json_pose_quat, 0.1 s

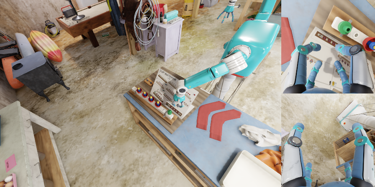R 302 -374 1238, 2 1 -100, 1 100 1, 126, tips 0 -73 123, 72 0 123, 0 72 123, -72 0 123. L 203 703 1017, 3 0 -100, 37 93 1, 47, tips 0 30 123, 31 0 123, 0 -30 123, -31 0 123. Base. Camera -3 1222 1849, 49 -39 -78, -74 -66 -14
{"right": {"position": [0.302, -0.374, 1.238], "rotation": [0.010, 0.007, 1.000, 0.007], "gripper": 0.126, "thumb": [0.000, -0.073, 0.123], "index": [0.072, 0.000, 0.123], "middle": [0.000, 0.072, 0.123], "ring": [-0.072, 0.000, 0.123]}, "left": {"position": [0.203, 0.703, 1.017], "rotation": [0.014, 0.187, 0.982, 0.001], "gripper": 0.047, "thumb": [0.000, 0.030, 0.123], "index": [0.031, 0.000, 0.123], "middle": [0.000, -0.030, 0.123], "ring": [-0.031, 0.000, 0.123]}, "base": [0.000, 0.000, 0.000]}

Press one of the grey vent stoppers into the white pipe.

{"right": {"position": [0.310, -0.374, 1.236], "rotation": [0.007, 0.007, 1.000, 0.007]}, "left": {"position": [0.210, 0.703, 1.016], "rotation": [0.012, 0.191, 0.982, 0.000], "middle": [0.000, -0.031, 0.123], "ring": [-0.031, 0.000, 0.124]}, "base": [0.029, 0.000, 0.000]}
